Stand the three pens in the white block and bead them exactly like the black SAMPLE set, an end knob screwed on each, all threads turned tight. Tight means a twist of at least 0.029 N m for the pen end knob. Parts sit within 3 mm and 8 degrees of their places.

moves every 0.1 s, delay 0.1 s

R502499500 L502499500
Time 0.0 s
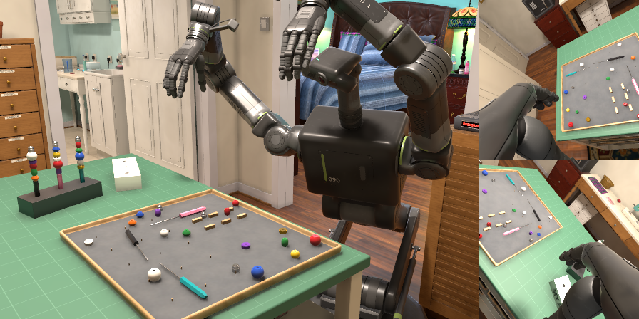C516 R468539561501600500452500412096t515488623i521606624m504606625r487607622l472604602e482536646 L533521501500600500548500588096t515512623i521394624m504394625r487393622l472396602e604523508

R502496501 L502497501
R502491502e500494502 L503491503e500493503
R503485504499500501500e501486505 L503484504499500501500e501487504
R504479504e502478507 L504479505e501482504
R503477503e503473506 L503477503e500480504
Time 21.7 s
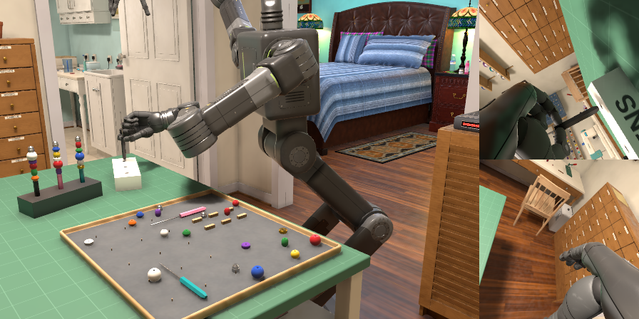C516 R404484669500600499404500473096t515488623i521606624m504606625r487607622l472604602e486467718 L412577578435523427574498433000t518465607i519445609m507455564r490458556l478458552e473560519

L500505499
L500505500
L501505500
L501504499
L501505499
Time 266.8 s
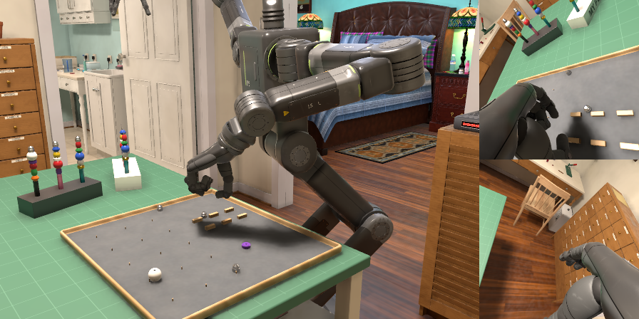C516 R405484668500600499404499473096t515488623i521606624m504606625r487607622l472604602e486467718 L489588475499600500595500469014t517474607i517433608m506457574r490460566l478461560e583517483

L529517457500495500500e511508507
L526515460500495500500
L521512468
L514508478499498499500
L507504488
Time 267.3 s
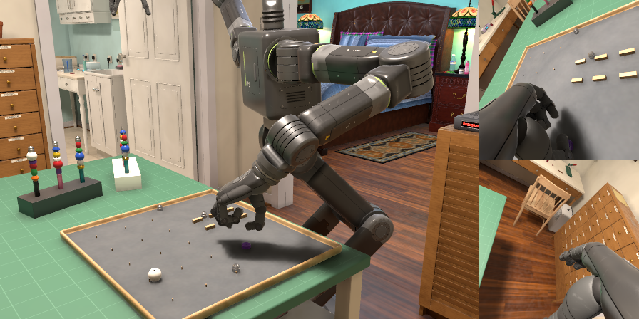C516 R405484668500600499404499473096t515488623i521606624m504606625r487607622l472604602e486467718 L503596455500600500597501477014t517474607i517433608m506457574r490460566l478461560e586520485

L502502495
L500500499500500500500
L499499500
hold
hold
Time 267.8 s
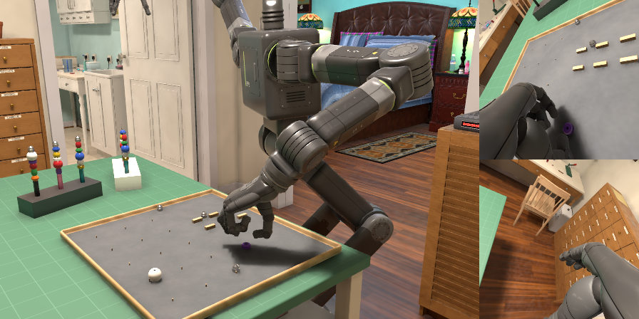C516 R405484668500600499404499473096t515488623i521606624m504606625r487607622l472604602e486467718 L505597453500600500597500478014t517474607i517433608m506457574r490460566l478461560e586520485

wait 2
L497499501
L496499502
hold
L499500501
hold
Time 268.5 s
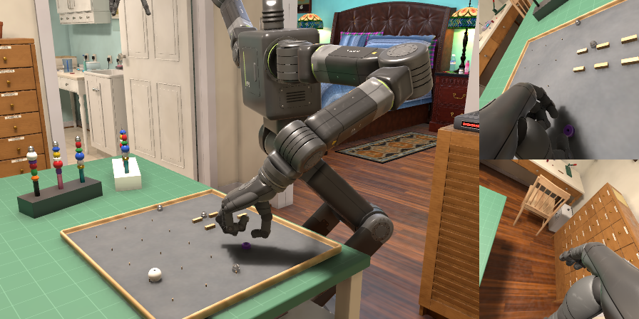C516 R405484668500600499404499473096t515488623i521606624m504606625r487607622l472604602e486467718 L504597453500600500597500478014t517474607i517433608m506457574r490460566l478461560e586520485

hold
L499503500
L500508501
L500511501
L500512500
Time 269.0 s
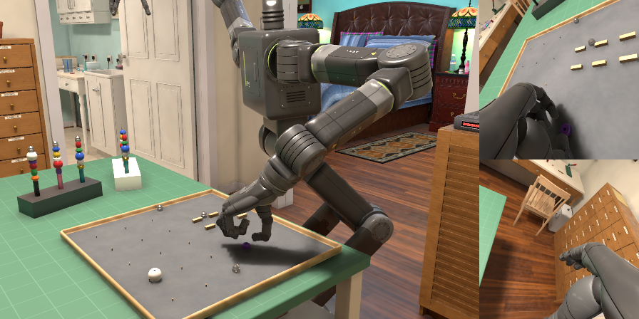C516 R405484668500600499404499473096t515488623i521606624m504606625r487607622l472604602e486467718 L505600453500600500597500478014t517474607i517433608m506457574r490460566l478461560e585521485

L499510500
L499506500
L499503501
hold
hold
Lt500496500i500503501
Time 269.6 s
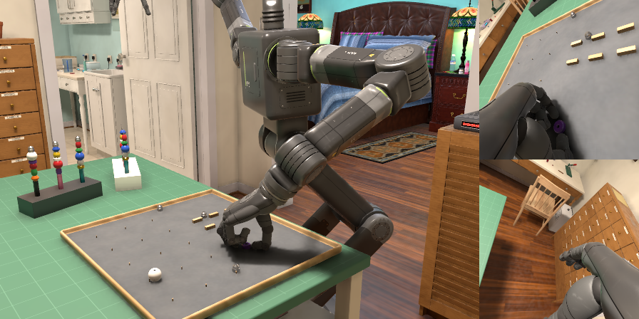C516 R405484668500600499404499473096t515488623i521606624m504606625r487607622l472604602e486467718 L505604453500600500597500478013t517474607i517433607m506457574r490460566l478461560e584521484

Lt500495500i500505501
hold
Lt500497500i500505500
Li501505500
Li501505500
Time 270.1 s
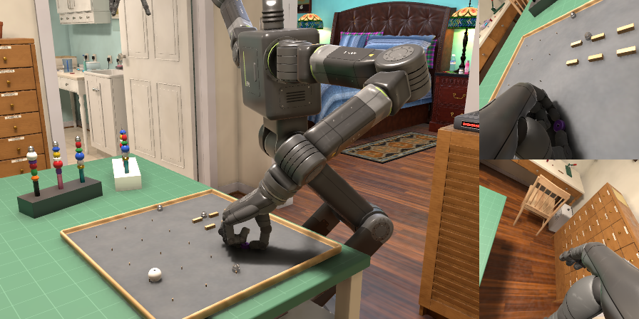C516 R405484668500600499404499473096t515488623i521606624m504606625r487607622l472604602e486467718 L504603454500600500597500478005t517468607i518439608m506457574r490460566l478461560e584521484

Lt500501499i500501499
Lt501498498i500502498m500500498r500499498l501499498
Lt501497498i500503498m500500497r500500497
Lt501496498i501504499m500500497r500500497l501499497
L499500500t500496499i501505499m500500497r500500497
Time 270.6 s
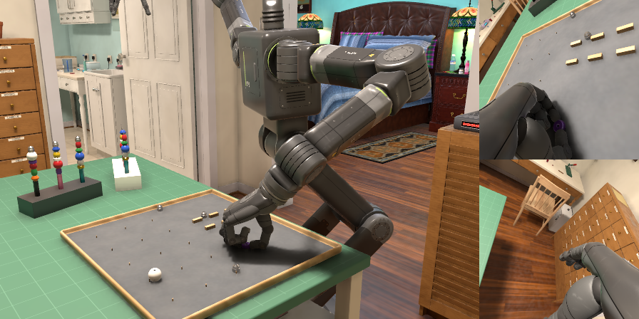C516 R405484668500600499404499473096t515488623i521606624m504606625r487607622l472604602e486467718 L505604454500600500597500478004t518468606i518440607m506456572r490460563l479460557e584521484

Lm500500497r500500497l500500498
Lm500500497r500500497l500500498
L499499500m500500497r500500497l500500498
L499496500
L499490501m500500497r500499497l500499498
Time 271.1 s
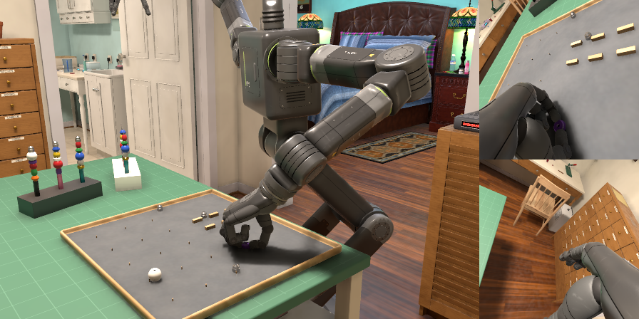C516 R405484668500600499404499473096t515488623i521606624m504606625r487607622l472604602e486467718 L505603453500600500597500478004t518467606i518440608m506456567r490460560l479460554e584521484

L496483504
L492479510m500500497r500499498l500499498
L483480524
L474483537
L469484543m500499499r500499499l500499499
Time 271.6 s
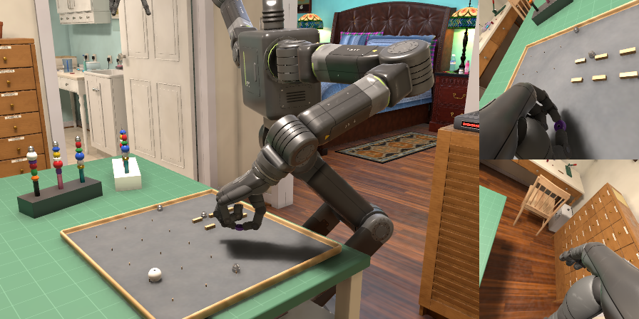C516 R405484668499600499404499473096t515488623i521606624m504606625r487607622l472604602e486467718 L498594462500600499597500478004t518467607i518440608m506456564r490459557l478459552e585518485

L468483544
L469483543e488497493
L470483543e487500492
L470483543e482502490
L470483543e478503488
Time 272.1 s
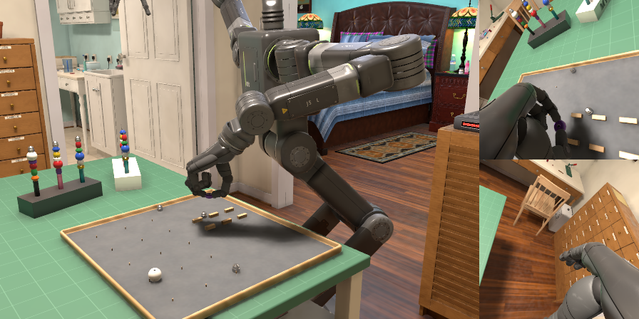C516 R405484668500600499404499473096t515488623i521606624m504606625r487607622l472604602e486467718 L482585485500600499597500477004t518467607i518441608m506455563r490458556l478458551e579516481

L469483543e473506487
L469483543
L470484543
L469483543
L469484544
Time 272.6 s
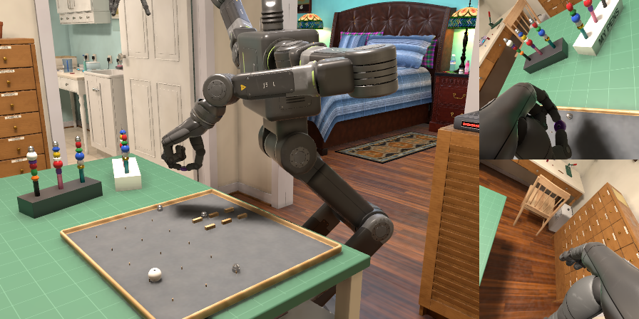C516 R405484668500600499404499473096t515488623i521606624m504606625r487607622l472604602e486467718 L465577507500600499597500477004t518468607i518440608m506455563r490458556l478458551e561520473

L470485542
L470485543e443505494
L470485544
L469485543
L470487543
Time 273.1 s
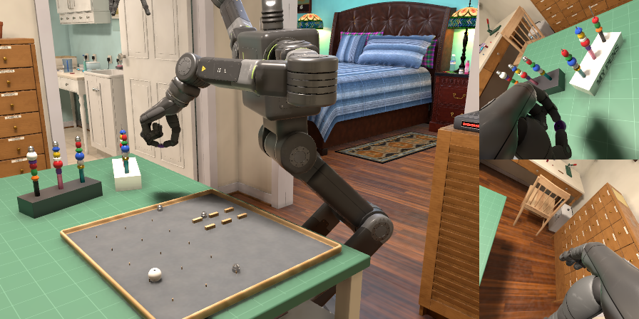C516 R405484668500600499404499473096t515488623i521606624m504606625r487607622l472604602e486467718 L450570527500600499597500478004t518467606i518441608m506455563r490458556l478458551e537522470

L470487544t500496498i501506497r499499499
L470488544
L470489543e442495524
L470490543
L470492544
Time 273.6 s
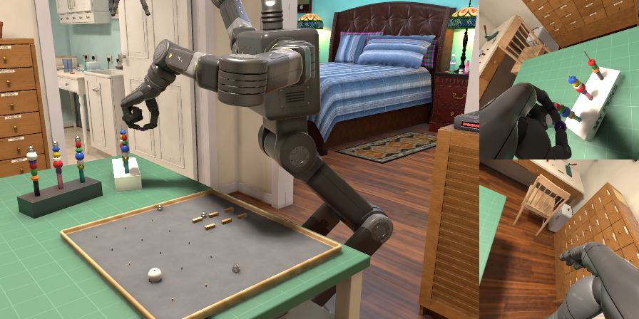C516 R404484668500600499404499473096t515488623i521606624m504606625r487607622l472604602e486467718 L432563552500600499597499478004t518467607i519441608m506455563r489457555l478458551e498522480

L471494544
L471496544
L472498541e462496537
L476501535
L482502526
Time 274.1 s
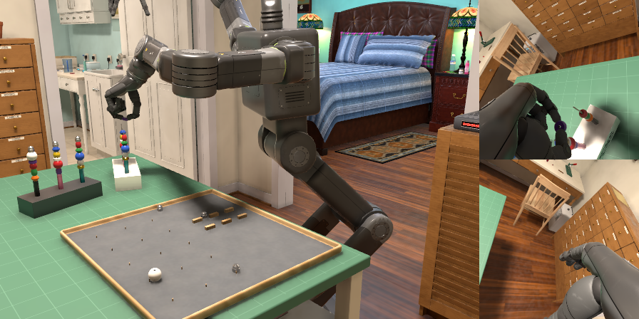C516 R404484669500600499404500473096t515488623i521606624m504606625r487607622l472604602e486467718 L416562574501600499597499478004t518467607i519441608m506455563r489457555l478458551e476521498

L490502515
L496501506
L499500501
hold
L501499500
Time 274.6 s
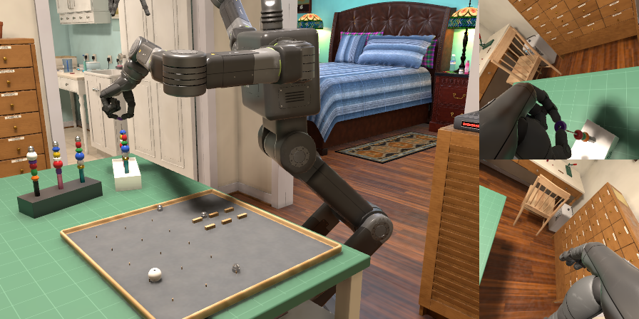C516 R404484668500600499404500473096t515488623i521606624m504606625r487607622l472604602e486467718 L412563578500600499597500478004t518467607i519441608m506455563r489457555l478458551e472522502

hold
hold
hold
L502499498
L503499498
L503498498
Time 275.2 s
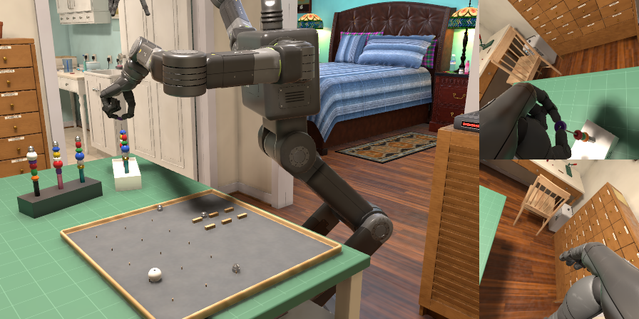C516 R404484669500600499404500473096t515488623i521606624m504606625r487607622l472604602e486467718 L413563578500600500597500478004t518467607i519441608m506455563r489457555l478458551e472522502

hold
L501499499
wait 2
L501502500
L501504500
L501505499
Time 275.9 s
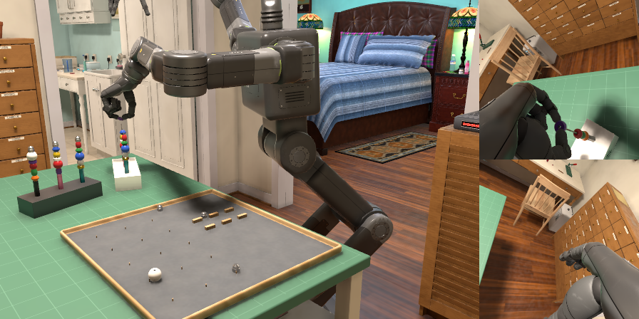C516 R404484669500600499404500473096t515488623i521606624m504606625r487607622l472604602e486467718 L413564578500600499597500478004t518467607i519441608m506455563r489457555l478458551e473522502

L501505499
L501504499
L501504499
L501503499
L501503499
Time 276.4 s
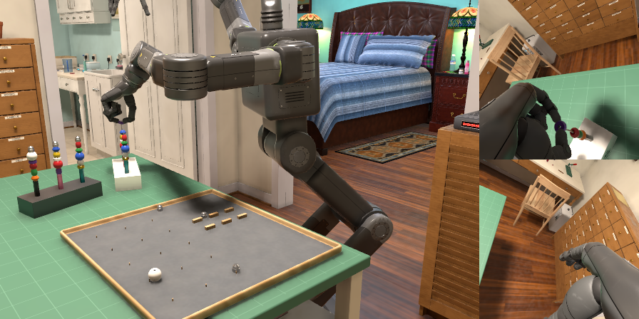C516 R404484669500600499404500473096t515488623i521606624m504606625r487607622l472604602e486467718 L413567578500600500597500478004t518467607i519441608m506455563r489457555l478458551e473524501

L501502499
hold
hold
L501504500
L501509500
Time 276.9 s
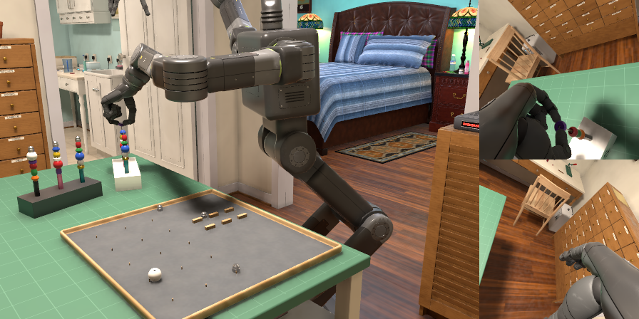C516 R404484669500600499404500473096t515488623i521606624m504606625r487607622l472604602e486467718 L413568578500600500597500478004t518467607i519441608m506455563r489457555l478458551e473525501

L501513500
L501513499
L501510499
L501506499
hold
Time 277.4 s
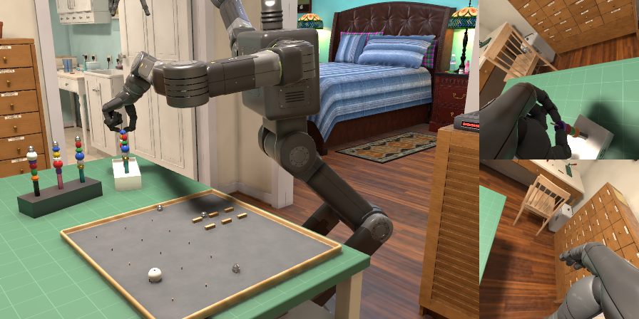C516 R404484669500600499404500473096t515488623i521606624m504606625r487607622l472604602e486467718 L413574578500600500597500478004t518467606i519441608m506455563r489457555l478458551e473528502

hold
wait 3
Lt500497499i501505498
Lt500499499i500502499
Lt500501500i500499500
hold
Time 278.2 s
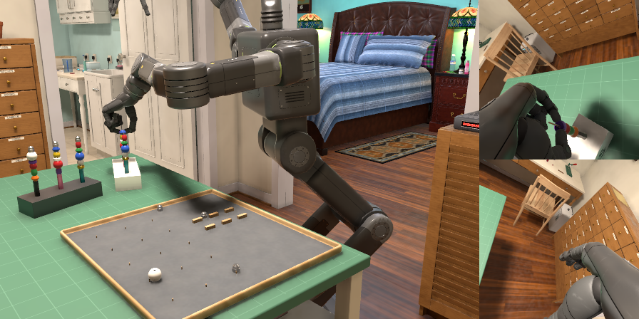C516 R404484669500600499404500473096t515488623i521606624m504606625r487607622l472604602e486467718 L413574578500600500597500478004t518468606i518440608m506455563r489457555l478458551e473528502

Lt500503500i500498500
Lt500503500i500497500
Lt500505500i499494500m500500501r500500501l500500501
Lt499506500i499492500m500501505r500501504l501502503
Lm500502507r501503505l501502506
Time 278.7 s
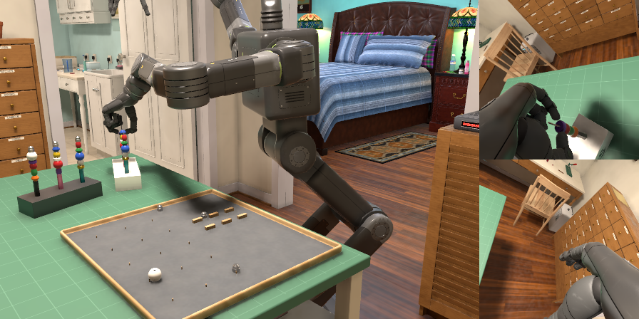C516 R404484669500600499404500473096t515488623i521606624m504606625r487607622l472604602e486467718 L413574578500600500597500478013t518474606i518434608m506456564r490458557l478458552e473528501

Lm500501507r500502506l500501503
Lm500500506r500501503l501502503
Lr500500502l501502503
Lm500499503r500500502
L501492499r500500502
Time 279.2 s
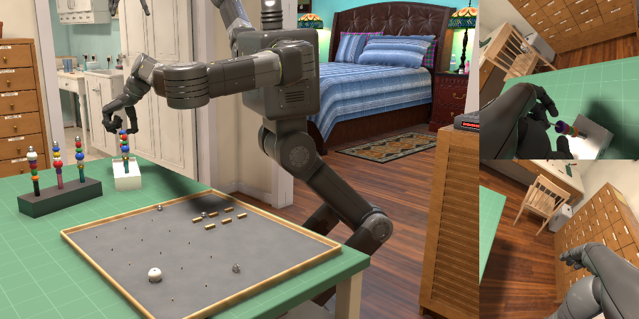C516 R404484669500600499404500473096t515488623i521606624m504606625r487607622l472604602e486467718 L413574578500600500597500478017t517476606i517431608m506457573r490460563l479461558e473528501

L501484499r500500502l500499501e499488500
L502475497r500500502
L504471492
L508477476500499500500l500500501
L513487458500498500500
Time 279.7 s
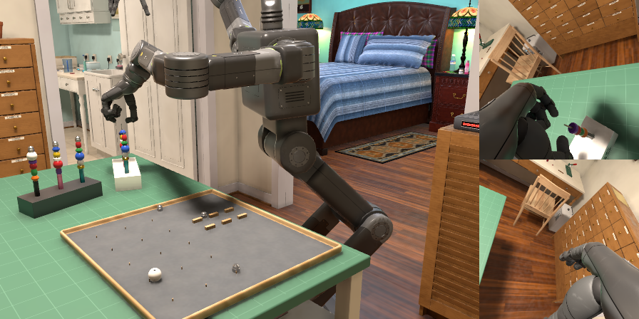C516 R404484669500600499404500473096t515488623i521606624m504606625r487607622l472604602e486467718 L414563574500600499598500478018t517476606i517431608m506456574r490460566l479461559e475522498

L516496449500498500500
L517500448500498500500e538499465
L517503449500497499500e540499467
L516504449500497500500e542501471
L516507450500498500500e543504474
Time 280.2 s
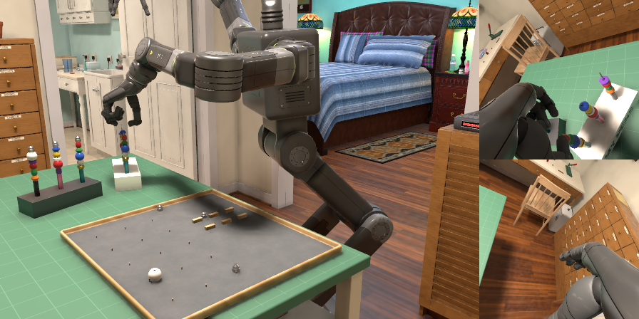C516 R404484668500600499404500473096t515488623i521606624m504606625r487607622l472604602e486467718 L423564547500600500599500483018t517476606i517431608m506456574r490460566l478461560e496522481

L516507449500498500500e545502477
L516509450500497499500
L516509449500497500500
L516511450500497500500
L516511450500496500500
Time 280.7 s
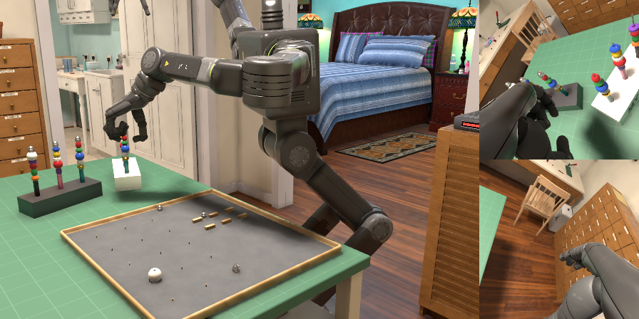C516 R404484668500600499404499473096t515488623i521606624m504606625r487607622l472604602e486467718 L433569521500600500599500487018t517476606i517431608m506456574r490460566l478461560e521524471

L515511450500496500500
L515512451500497500500
L515513450500497500500
L515513451500497499500
L515514451500497499500
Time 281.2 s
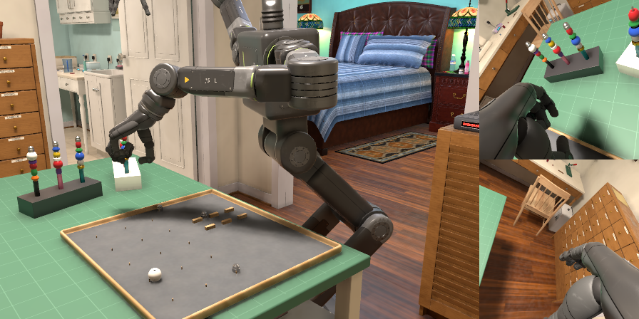C516 R405484668500600499404499473096t515488623i521606624m504606625r487607622l472604602e486467718 L441575495500600500600500494018t517476606i517431608m506456574r490460566l478461560e540524470

L515514451499497500500
L515514451499496500500
L515514451500496500500
L515514452500497500500
L515515452500497500500
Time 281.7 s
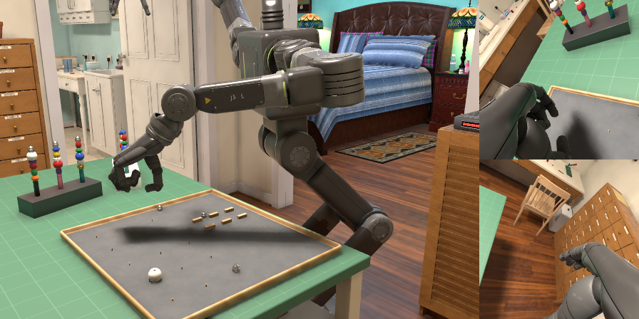C516 R405484668500600499404499473096t515488623i521606624m504606625r487607622l472604602e486467718 L450583469500600500600500500018t517476606i517431608m506456574r490460566l478461560e551522471

L514514452500497500500
L514514451499497500500
L515514452499497500500
L515514452
L515515452500498500500
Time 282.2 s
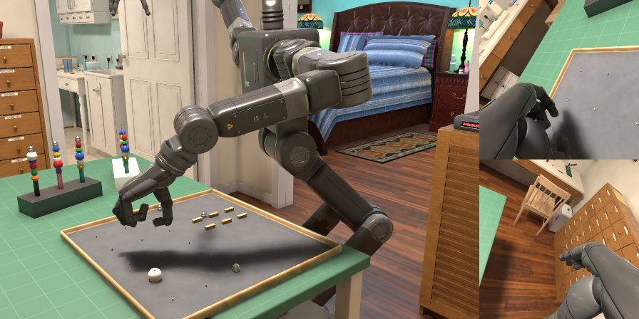C516 R405484668500600499404499473096t515488623i521606624m504606625r487607622l472604602e486467718 L459591443500600500600500504018t517476606i517431608m506456574r490460566l478461560e552523471

L514514453500498500500
L512511460499498500500
L509508468
L505504480499499500500e491501499
L503502490
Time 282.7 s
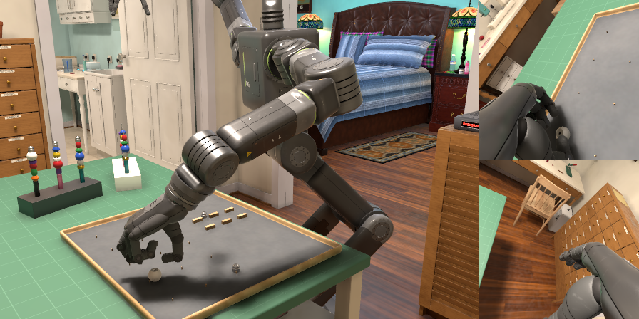C516 R405484668500600499404499473096t515488623i521606624m504606625r487607622l472604602e486467718 L465597424500600500600500507018t517476606i517431608m506456574r490460566l478461560e546526470

L500499497
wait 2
L500499501
hold
L499499502
hold
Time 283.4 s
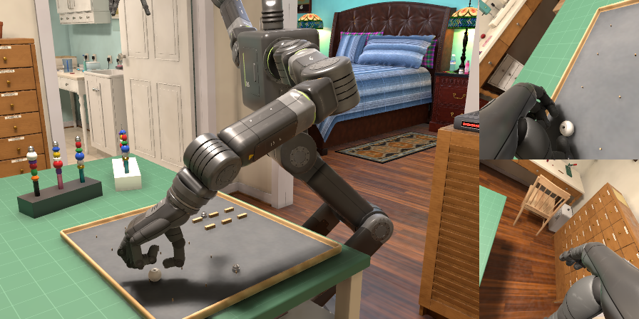C516 R405484668500600499404499473096t515488623i521606624m504606625r487607622l472604602e486467718 L466597423500600499600500508018t517476606i517431608m506456574r490460566l478461560e546525470

hold
hold
L500504501
L501510501
L500513501
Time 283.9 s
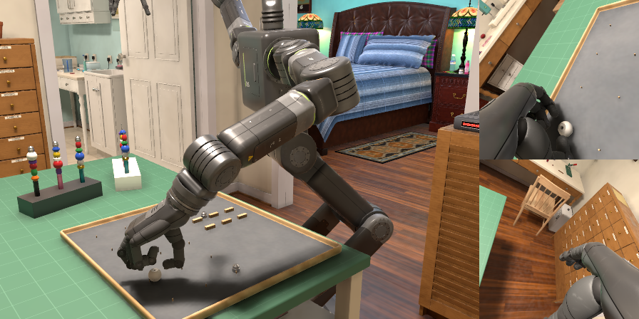C516 R405484668500600499404499473096t515488623i521606624m504606625r487607622l472604602e486467718 L466599424500600499600500508018t517476606i517431608m506456574r490460566l478461560e546526470

L500511500
L500507500
L500504500
hold
Li499500500
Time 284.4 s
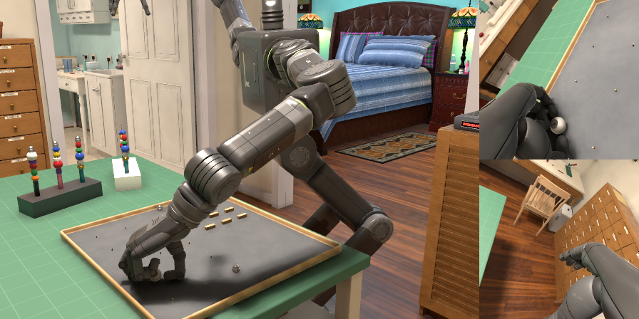C516 R405484668500600499404499473096t515488623i521606624m504606625r487607622l472604602e486467718 L466603423500600499600500508017t517476606i517431608m506456574r490460566l478461560e544527470

L500500501
Li499499500
L500500501
hold
Lt500497500i500502500
Lt501495500i501504500
hold
Li500504501
Lt500498500i500504501
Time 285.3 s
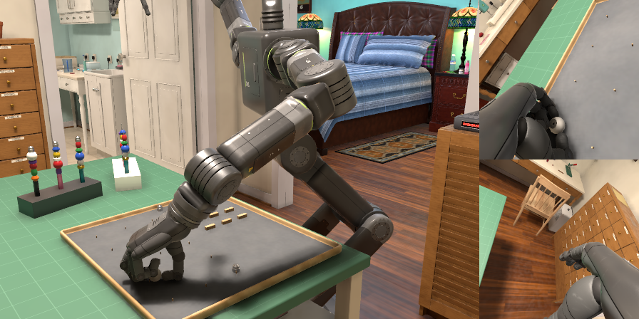C516 R405484668500600499404499473096t515488623i521606624m504606625r487607622l472604602e486467718 L466604424500600499600500508011t518472606i518435607m506456574r490460566l478461560e544527470

Li500504501
Lt500502500i500501500
Lt500499499i500502499m500500499r500500499l501500499
Lt500497498i501503498m500500497r500500497l501500497
hold
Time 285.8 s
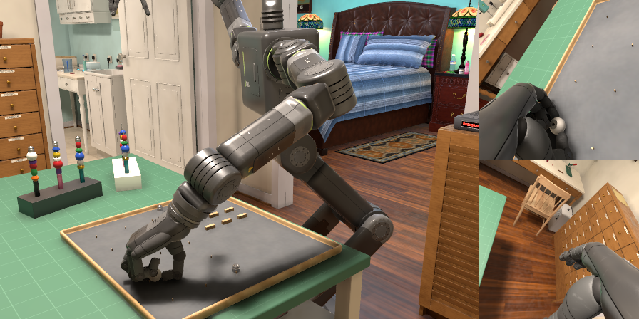C516 R405484668500600499404499473096t515488623i521606624m504606625r487607622l472604602e486467718 L466604424500600499600500508009t517471606i518437607m507456573r490460565l479461559e544527470

Lt501496499i501505499m500500497r500500497l501500497
Lt500497499m500500497r500500497l501500497
Lm500500497
Lt500496499m500500497r500500497l500500498
L500495501m500500497r500499497l500500498
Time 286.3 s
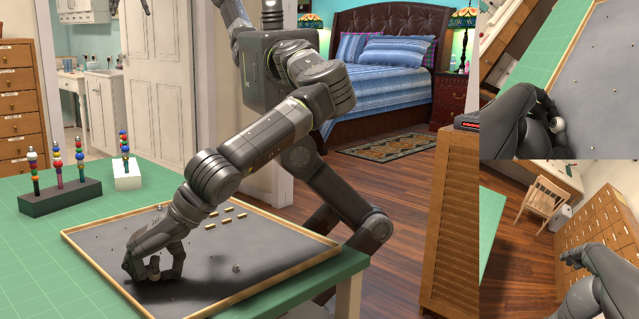C516 R405484668500600499404499473096t515488623i521606624m504606625r487607622l472604602e486467718 L466604424500600499600500508008t518470606i518438607m507456568r490460560l479461555e544527470

L499490501
L498483504i501505498m500500497r500499498l500499498
L497479510
L492479526500501500500
L487482541m500499498r499499499l500499499
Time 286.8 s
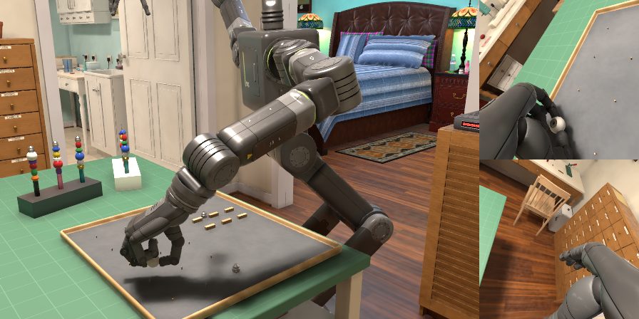C516 R405484668500600499404499473096t515488623i521606624m504606625r487607622l472604602e486467718 L464596429500600499600500507008t518469606i518437608m507456564r490459557l479460552e548524470

L484482549500502500500
L485482550
L485481550501502500500r500499499l500499499
L485481550501502500500
L484482549500503500500
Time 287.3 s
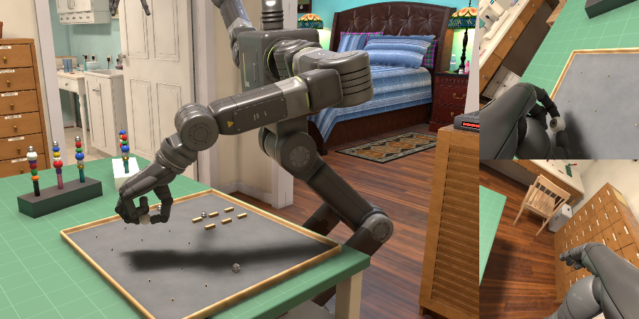C516 R405484668500600499404499473096t515488623i521606624m504606625r487607622l472604602e486467718 L455587454500600499600500504008t518469606i518437608m507455563r490458556l478458551e553522471

L484482548
L484481548501502500500
L485481549501503499500
L485482549500503499500
L485482550500503500500e479500498
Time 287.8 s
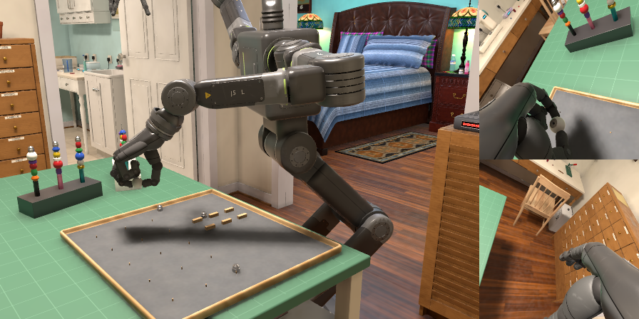C516 R405484668500600499404499473096t515488623i521606624m504606625r487607622l472604602e486467718 L447577480500600499600500499008t518469606i518437608m507455563r490458556l478458551e548523470

L485483548501503500500e476499499
L485483549501503500500e474498499
L485484549500503500500e470499500
L484483549500503500500e465501502
L484484549e462502504
